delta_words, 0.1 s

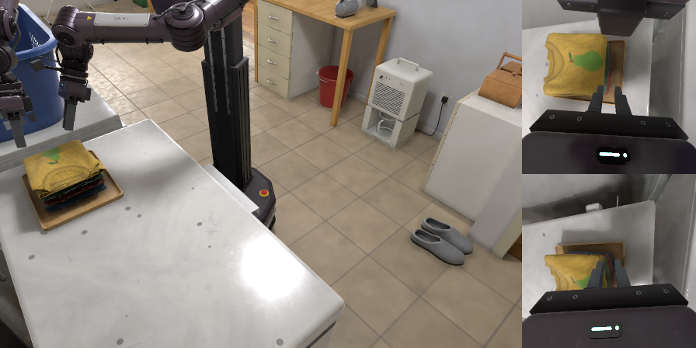R -631 546 752, 1 94 -34, -61 28 74, 20. L -537 545 829, -21 85 -49, -60 28 75, 20. Base. Camera 665, 0 66 75, 100 0 0

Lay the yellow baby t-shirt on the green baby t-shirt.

R up 3 tipaway 0 open 4 L right 1 up 3 tipaway 1 open 4 B500500500
